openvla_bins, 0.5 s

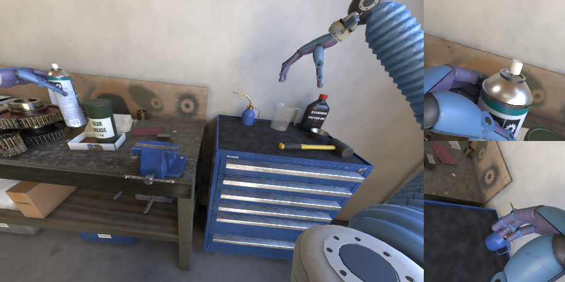R 331 -225 561, -9 87 48, -67 -42 62, 116, tips 15 -27 139, 23 111 142, 6 111 142, -11 111 137. L -572 -202 577, 70 23 68, 44 60 -66, 68, tips 14 -2 145, 23 -85 142, 6 -85 142, -11 -83 138. Camera 347, 10 -87 -49

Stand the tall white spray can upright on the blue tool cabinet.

128 128 128 128 128 128 255 128 128 128 128 128 128 128 128 128 128 128 128 125 119 122 128 128 128 115 128 129 129 128 128 128 128 128 128 128 128 128
